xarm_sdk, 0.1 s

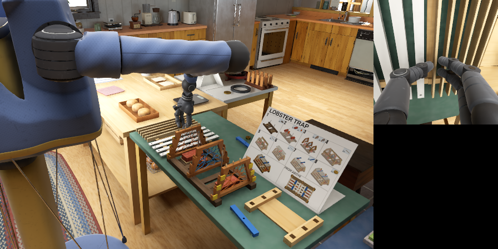R 649 220 834, -4 21 -98, -19 96 21, 9, tips 0 -17 177, 15 15 178, -15 15 178. Camera 96 -1127 1575, 35 82 -45, 92 -39 1
arm.set_servo_cartesian([649.3, 220.0, 834.1, 167.9, 0.1, -168.9])
arm.set_gripper_position(53)
arm.move_thumb(0.0, -16.9, 176.7)
arm.move_index(15.2, 15.1, 177.8)
arm.move_middle(-15.2, 15.1, 178.0)

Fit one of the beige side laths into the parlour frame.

arm.set_servo_cartesian([651.1, 219.0, 820.8, 167.9, 0.1, -168.9])
arm.set_gripper_position(54)
arm.move_thumb(0.0, -17.2, 176.9)
arm.move_index(15.2, 14.8, 178.6)
arm.move_middle(-15.2, 15.2, 178.5)
